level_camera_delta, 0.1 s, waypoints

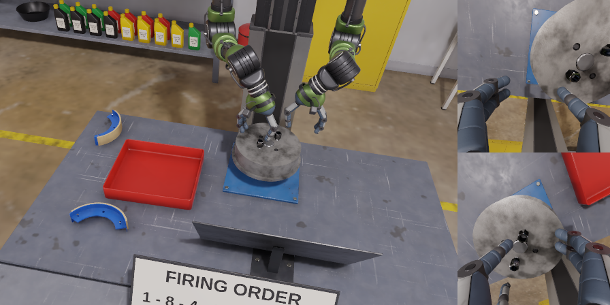R 142 782 964, -1 100 1, -85 -1 52, 67, tips 0 -42 146, 12 42 147, -12 42 147. L 299 779 1009, 0 100 0, -99 0 13, 76, tips 0 47 146, 12 -46 147, -12 -46 147. Base. Camera 1821, 5 67 74, 100 -7 0

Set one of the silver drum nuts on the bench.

R520515491500510499471t500516500i500484500m500484500 L500500500499499499472t500485500i500515500m500515500 B500501500
